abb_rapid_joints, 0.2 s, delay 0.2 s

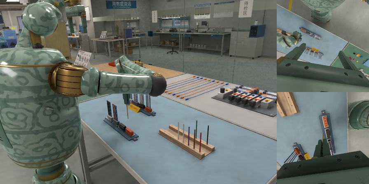R joints 82 35 -77 114 -143 123 138, 422 -126 986, 1 -1 -100, -97 23 -1, 4. L joints 152 25 -93 89 -93 141 -163, 333 103 1369, 0 0 -100, 0 100 0, 110. Torso joints 340. Base. Camera -286 -863 1405, 70 63 -34, 66 -75 -6
T_ROB_R: MoveAbsJ [82.0,34.7,-77.2,113.8,-142.7,122.9,137.9], vmax, fine, tool0;
T_ROB_R: g_MoveTo 3.7;
T_ROB_L: MoveAbsJ [151.9,25.4,-92.9,89.2,-93.2,140.6,-162.5], vmax, fine, tool0;
T_ROB_L: g_MoveTo 110.0;
Set_torso [339.8];
Set_base [0.0,0.0,0.0];

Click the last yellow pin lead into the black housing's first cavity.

T_ROB_R: MoveAbsJ [78.8,26.7,-79.2,111.8,-146.4,121.7,144.2], vmax, fine, tool0;
T_ROB_R: g_MoveTo 0.0;
T_ROB_L: MoveAbsJ [151.8,25.4,-92.8,89.2,-93.2,140.6,-162.5], vmax, fine, tool0;
Set_base [-0.1,-0.2,0.0];
